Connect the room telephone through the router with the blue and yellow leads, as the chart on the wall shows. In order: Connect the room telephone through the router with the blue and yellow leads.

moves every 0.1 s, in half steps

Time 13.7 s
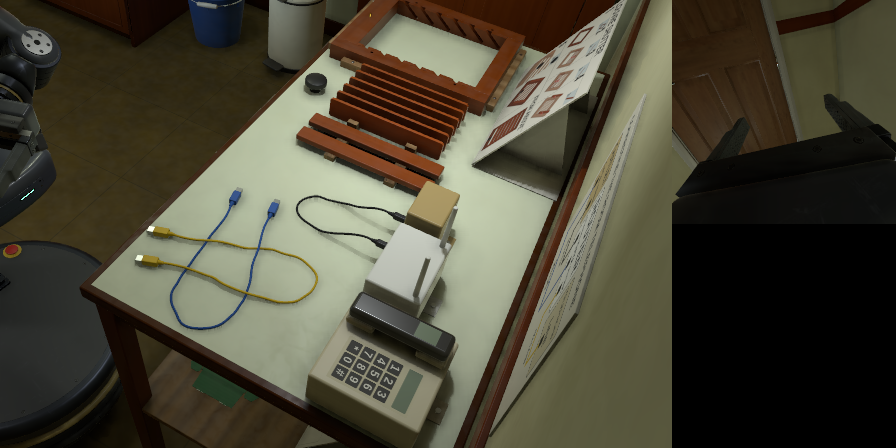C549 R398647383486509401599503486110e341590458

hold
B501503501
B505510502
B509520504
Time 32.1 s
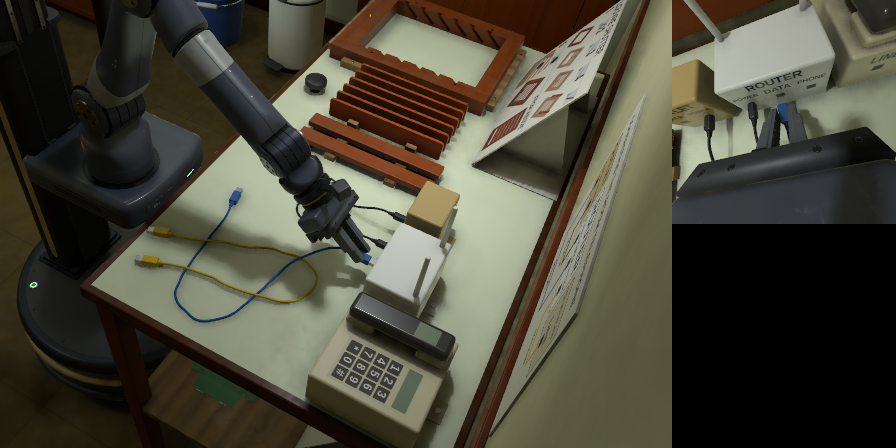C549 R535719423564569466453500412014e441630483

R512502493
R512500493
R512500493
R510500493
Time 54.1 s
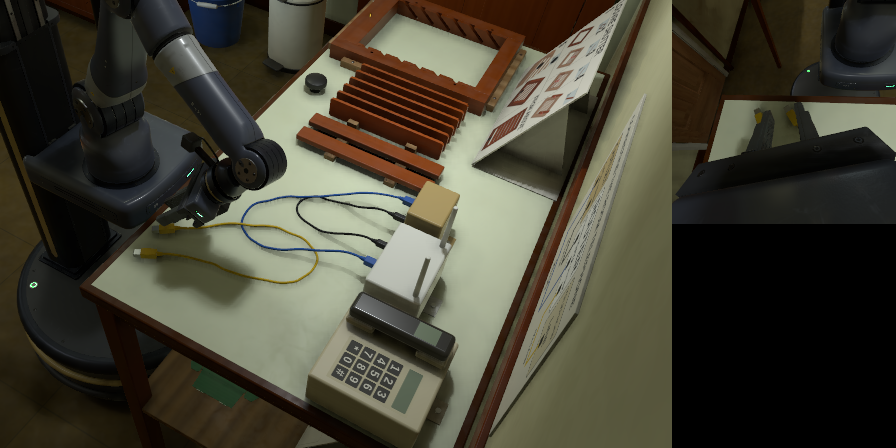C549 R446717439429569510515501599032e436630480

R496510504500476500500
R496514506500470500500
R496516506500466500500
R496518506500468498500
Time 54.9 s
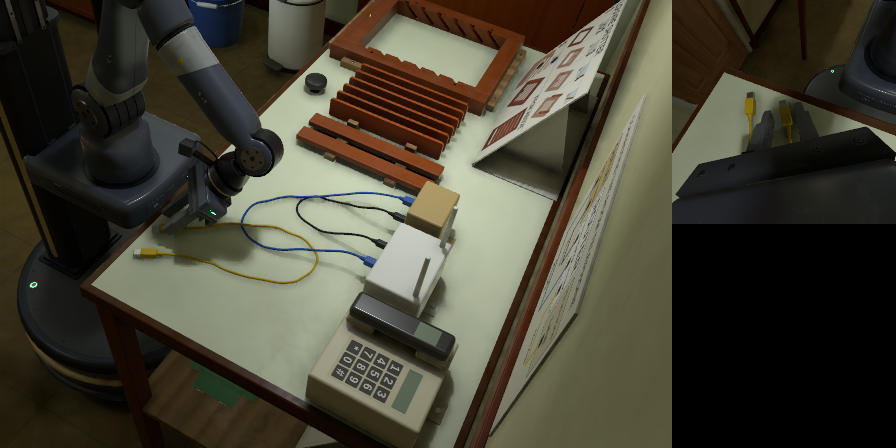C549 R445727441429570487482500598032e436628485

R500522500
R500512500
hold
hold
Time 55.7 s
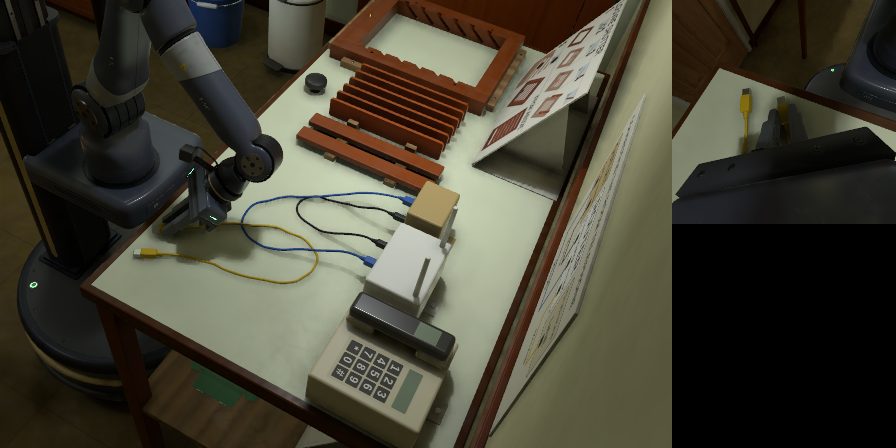C549 R445729441429570487482500598014e438629484

hold
hold
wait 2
R500486498
R502472498500496500500
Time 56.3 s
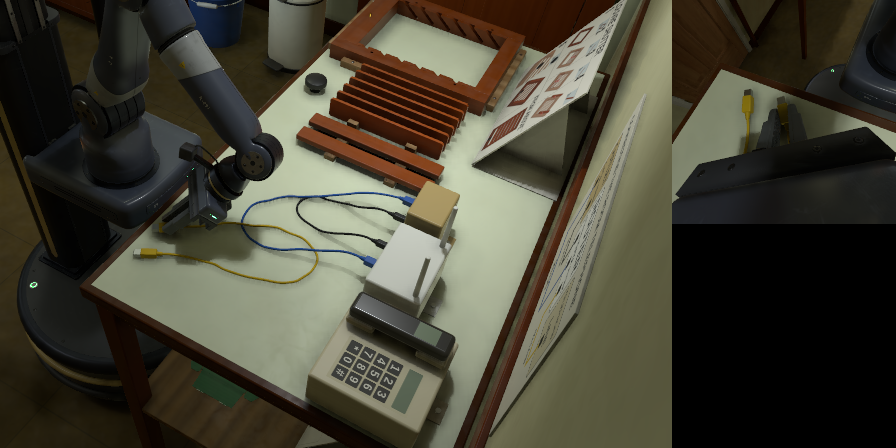C549 R445727441430570487481500598014e438629484

R510464491500486498500
R519464485500474498500
R525470479500468498500
R529474476502464498500
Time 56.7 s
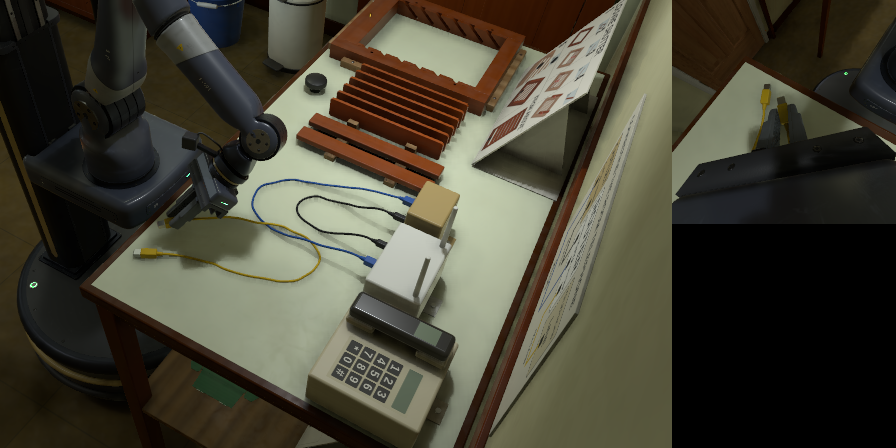C549 R449720437435571473462500593014e434626489

R529476476502462498500
R531478478500462498500
R535482480500462498500
R537484480500462500500
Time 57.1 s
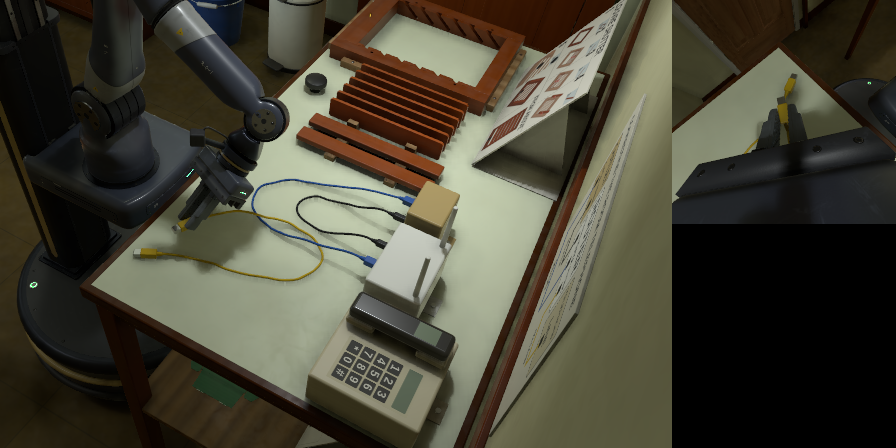C549 R457716432446571456437500578014e430625493

R537488480500462500500
R539488480502462500500
R539488482502462498500
R541490482500462498500
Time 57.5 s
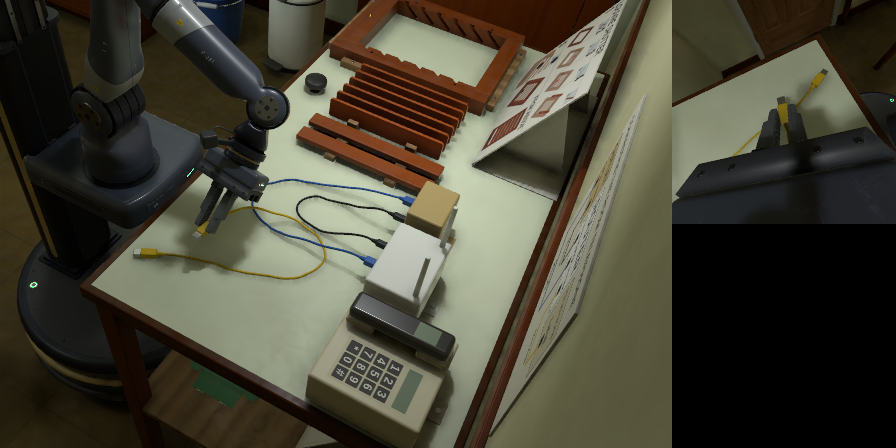C549 R466713428461572443418500557014e428624495

R539492484500462500500
R541492484500462500500
R543492483500462500500
R543494485500462500500
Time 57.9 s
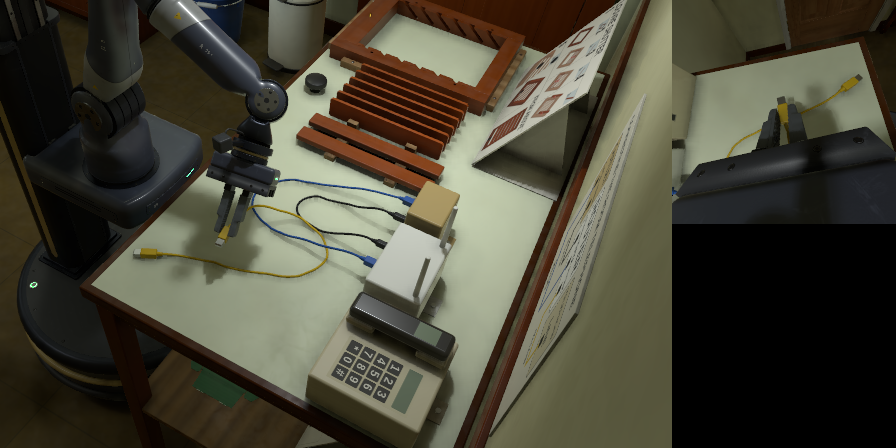C549 R475712425478572434405499531014e426623496

R543494485500462498500
R543494485500462498500
R543494485500462500500
R543494485500462500500
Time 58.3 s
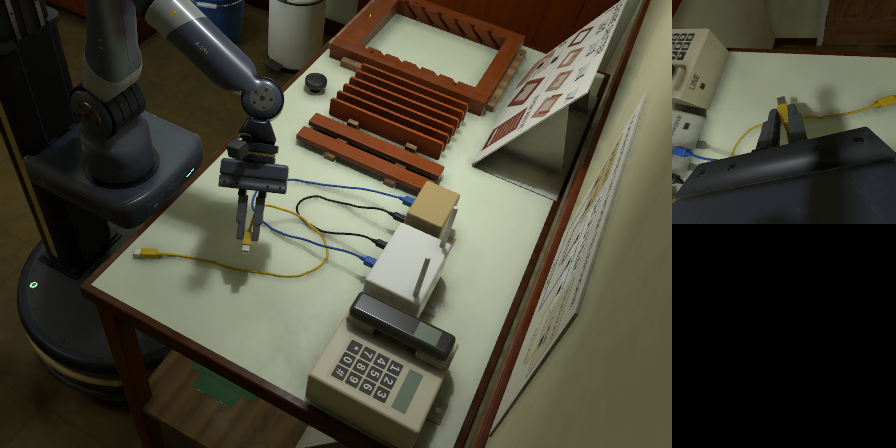C549 R485711422498572430400499502014e425623497

R543494487500462498500
R545494487498462498500
R543494487498462500500
R543494487500462500500
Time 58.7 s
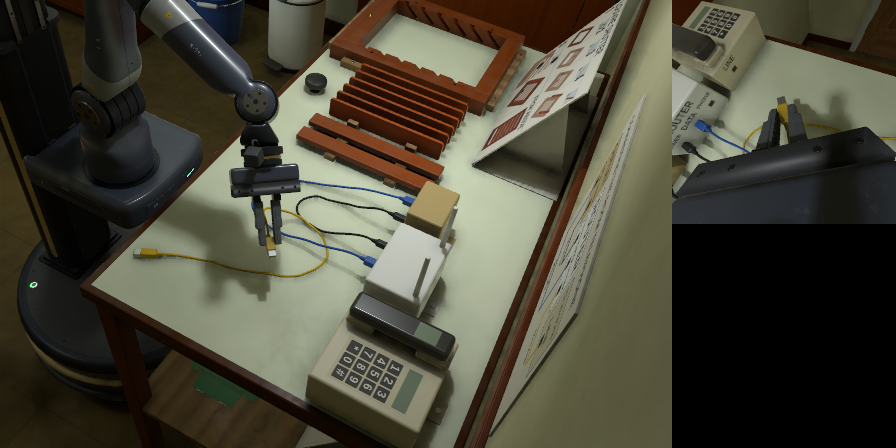C549 R495709419518571432404499473014e424623496

R543494489500462498500
R543496489498462498500
R544496491498462498500
R544498491500462498500
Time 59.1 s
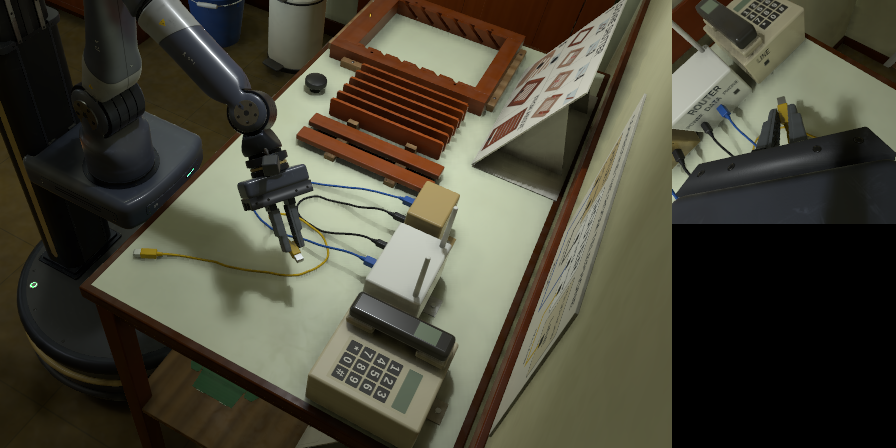C549 R505708417538570440415500447014e425623494

R544498491500462498500
R542502492500462500500
R540502492500462500500
R538504494500464498500
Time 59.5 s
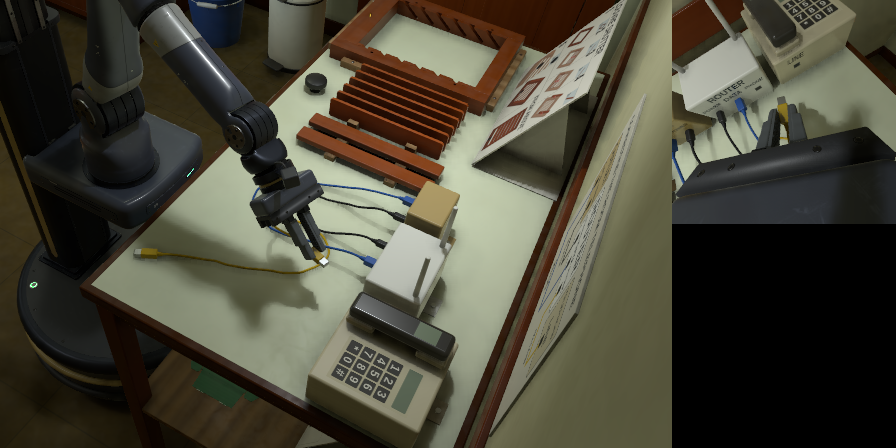C549 R514709414553570452433500426014e427624490

R534504494498466498500
R530506494498470498500
R524506497500476500500
R518504499500482500500
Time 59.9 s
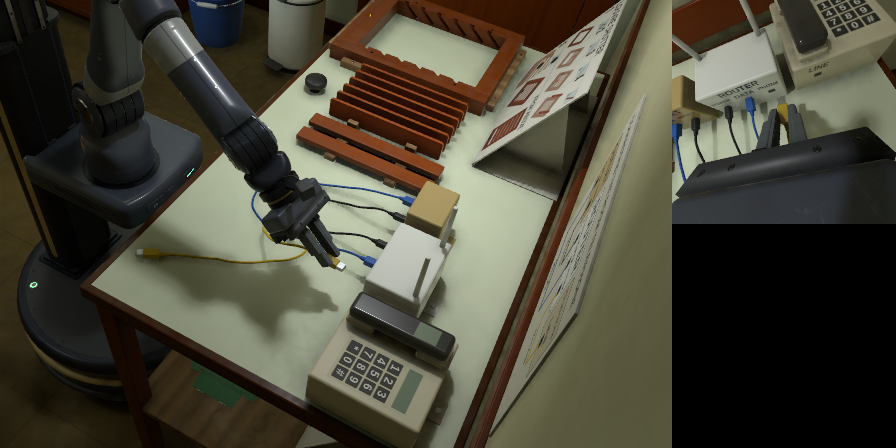C549 R520710413562569463449500414014e431627485

R512502499500488498500
R506502500500492498500
hold
hold
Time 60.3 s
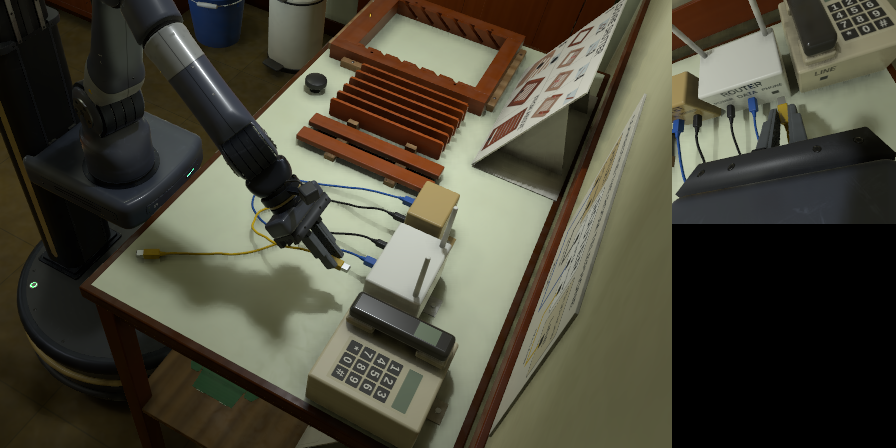C549 R521711413564569466453500412014e432627483

hold
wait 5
R504504500
R510512501
R518524503
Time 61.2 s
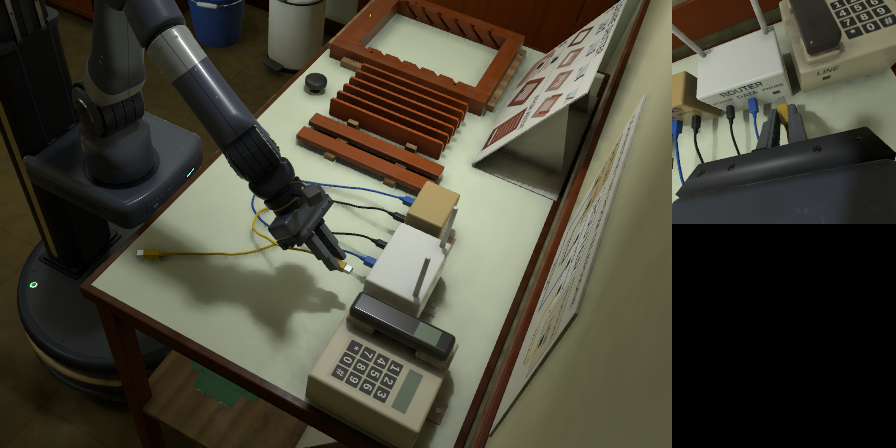C549 R523713413564569466453500412014e433628482

R522532505
R524532501
R524526499
R520516495
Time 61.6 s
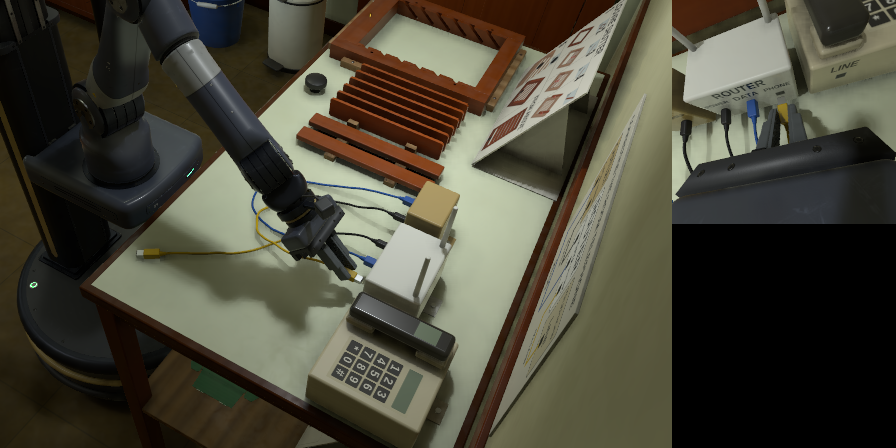C549 R529719413564569466453500412014e439631479

R514508493
R512502493
R512500493
R512498493
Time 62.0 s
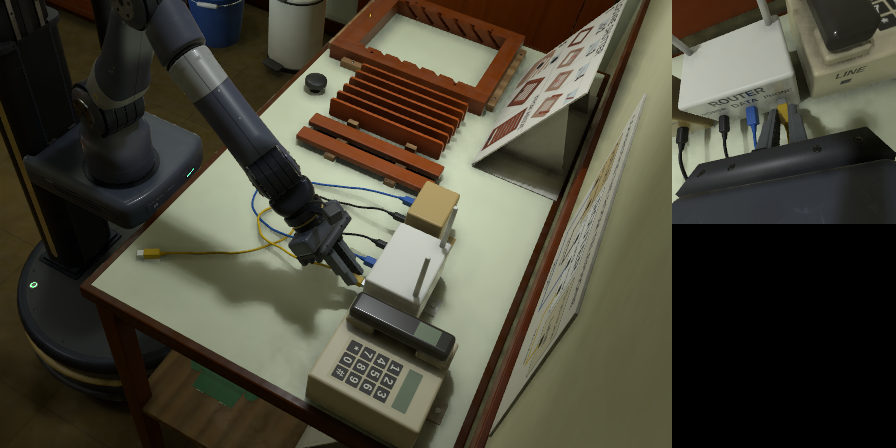C549 R531720412564569466453500412014e441632477

R512498493
R508498496500500500500
hold
hold
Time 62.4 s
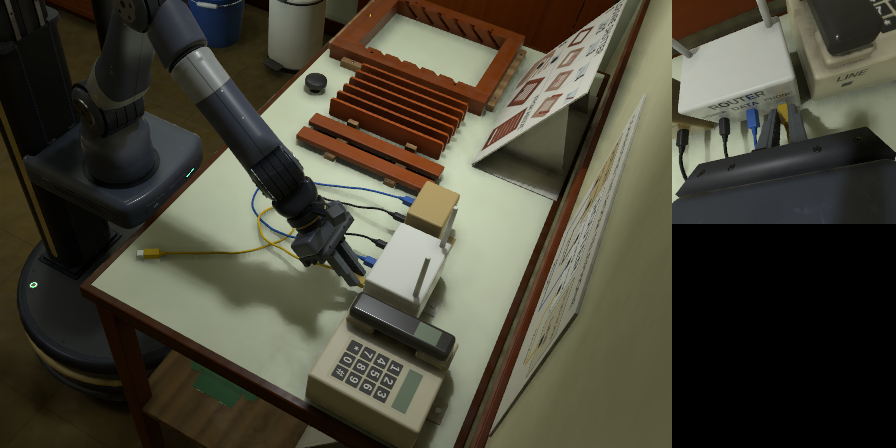C549 R532720411564570467453500412014e442633477

R512500493
R517500491
R521500489
R519500489
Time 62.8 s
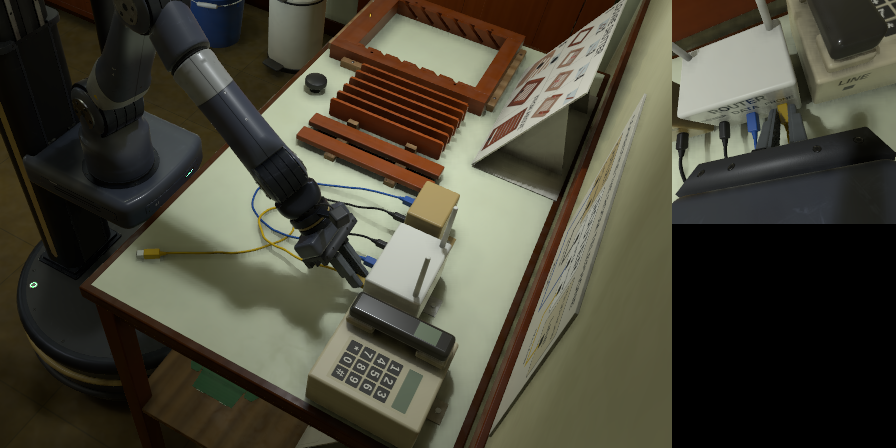C549 R533720411563570467453500412014e443634476

hold
R517500491
R510500493
R504500498
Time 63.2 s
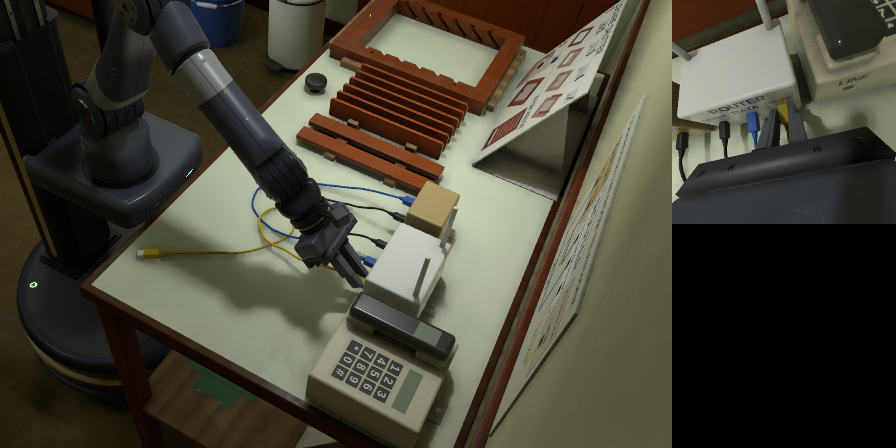C549 R533720411563570467453500412014e443634476

R500500500
R498498500
R498498500
hold
hold
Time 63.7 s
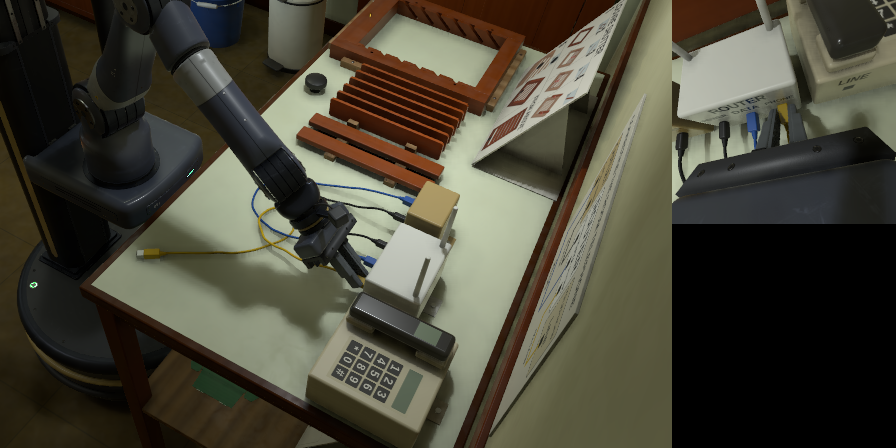C549 R533720411564569466453500412014e443633476

hold
hold
R496498500
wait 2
R496498500500500500518
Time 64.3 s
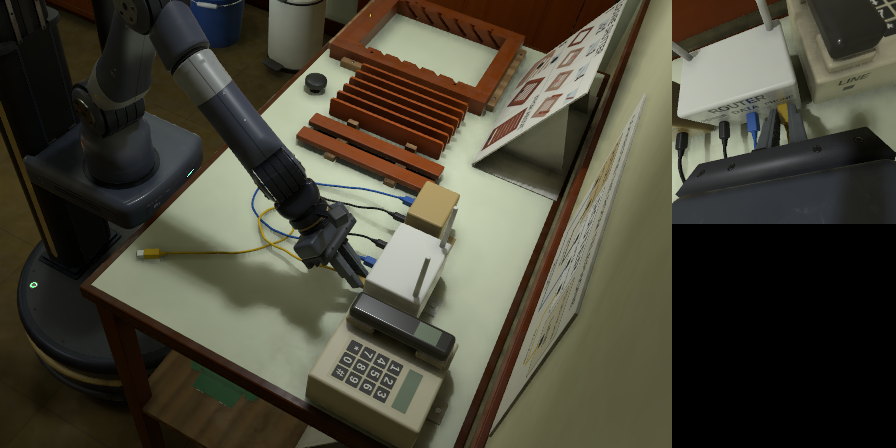C549 R533720411564569466453500412014e442633476

hold
hold
hold
hold
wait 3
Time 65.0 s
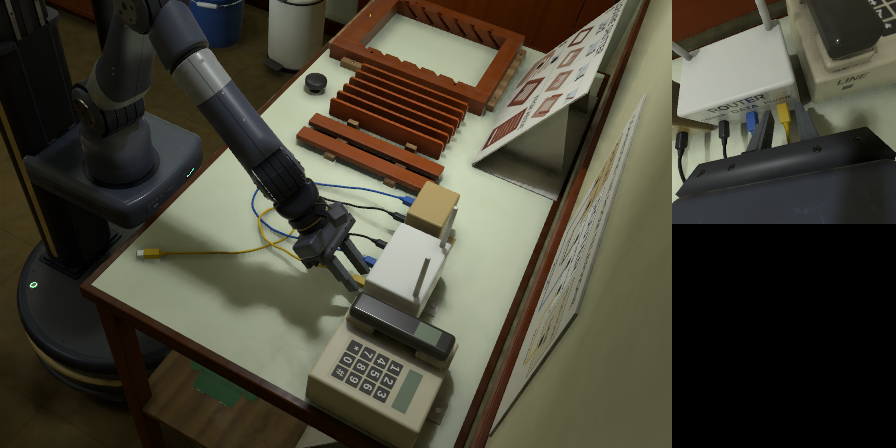C549 R533720411564569466453500412032e442633477

R500498502
hold
hold
hold
R494488502
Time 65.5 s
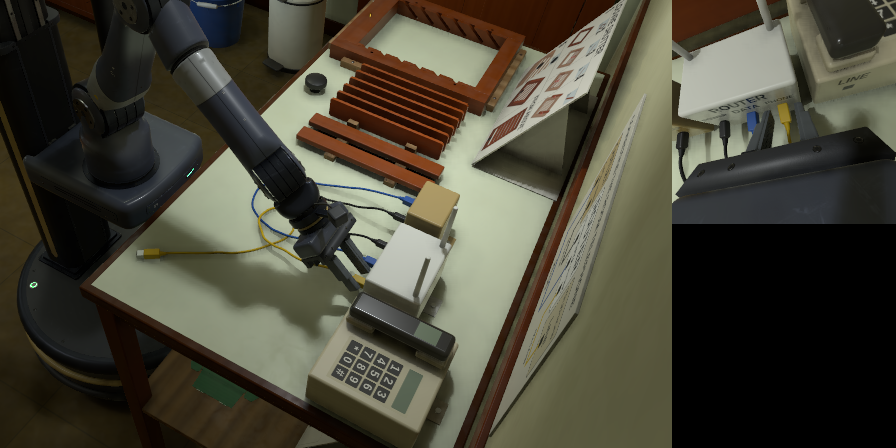C549 R533720411564569466453500412032e442633477

R486476507500502500500
R475464510500512500500
R467458512500524500500
R465462510500532500500
